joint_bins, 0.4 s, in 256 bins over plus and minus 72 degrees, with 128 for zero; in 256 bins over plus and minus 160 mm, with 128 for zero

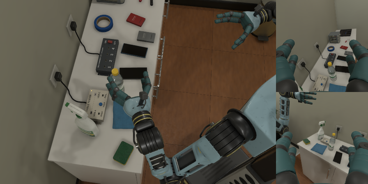R joints 8 43 3 134 113 -59 46, 386 -86 417, 19 98 -7, 98 -18 9, 112, tips 19 -66 131, 19 66 131, -19 66 131, -19 -66 131. L joints 5 33 60 140 83 -83 69, 396 382 504, 95 -29 -9, -31 -92 -26, 107, tips 19 61 131, 19 -62 131, -19 -62 131, -19 62 131. Torso joints 759. Camera 22 589 1314, 36 -23 -90, -58 -81 -2

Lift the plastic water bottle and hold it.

128 128 128 128 128 128 128 255 128 128 128 128 128 128 128 128 128 128 128 128 118 133 116 126 117 122 134 193 128 122 130 128 135 130 128 135 130 128 121 130 128
